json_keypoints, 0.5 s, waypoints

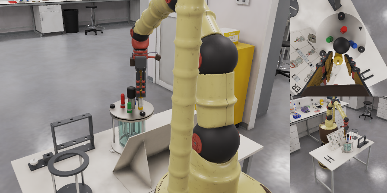R 609 -156 303, -2 1 -100, 84 -54 -2, 36. Base. Camera -361 530 810, 74 -54 -41, -59 -81 1
{"arm": {"points": [611.6, -156.6, 422.6, 585.5, -140.3, 303.2, 632.9, -171.0, 302.0]}, "base": [0.0, 0.0, 0.000]}

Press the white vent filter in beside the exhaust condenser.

{"arm": {"points": [612.5, -155.4, 439.4, 580.3, -135.5, 319.9, 641.1, -174.9, 318.9]}, "base": [-0.1, 0.2, 0.000]}
